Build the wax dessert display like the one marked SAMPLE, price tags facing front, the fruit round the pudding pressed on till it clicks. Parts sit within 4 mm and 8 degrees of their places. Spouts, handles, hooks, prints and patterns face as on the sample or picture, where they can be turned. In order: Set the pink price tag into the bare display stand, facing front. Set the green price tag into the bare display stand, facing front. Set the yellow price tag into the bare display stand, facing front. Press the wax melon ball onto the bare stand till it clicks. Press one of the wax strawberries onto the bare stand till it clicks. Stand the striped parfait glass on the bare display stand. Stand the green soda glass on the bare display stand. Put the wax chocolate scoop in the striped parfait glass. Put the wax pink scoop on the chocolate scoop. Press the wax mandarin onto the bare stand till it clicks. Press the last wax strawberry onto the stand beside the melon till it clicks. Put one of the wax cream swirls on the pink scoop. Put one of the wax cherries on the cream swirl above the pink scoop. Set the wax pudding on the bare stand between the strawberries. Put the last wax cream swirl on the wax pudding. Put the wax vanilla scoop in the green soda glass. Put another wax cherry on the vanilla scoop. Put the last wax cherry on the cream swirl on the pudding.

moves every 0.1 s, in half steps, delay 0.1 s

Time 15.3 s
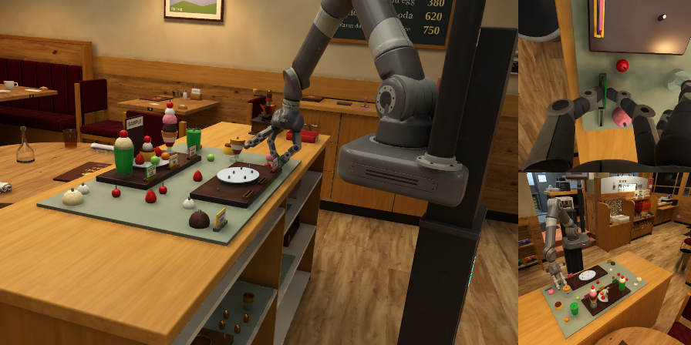C516 R526592632490599502405490530001t500486676i530624657m500511679r470620661e566448575

Rt500509496i500493506m500487493r500496503
Ri500492506r500493505
Ri500492506r500495504
Ri500492506m500488495r500497502
R500492500i500492505
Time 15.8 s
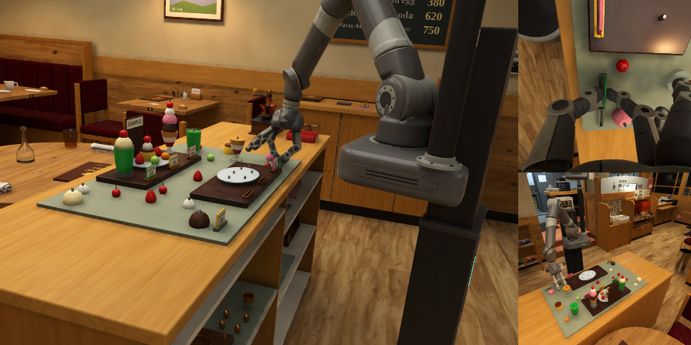C516 R526592632490599502405490530000t500487675i530614665m500510677r470609669e566448575

R500480497i500492505r500499501
R497468493i500492505r500497502
R495458487i500492505r500496502
R490446466501500498500i500492504r500498501
R484438442i500493503r500498501
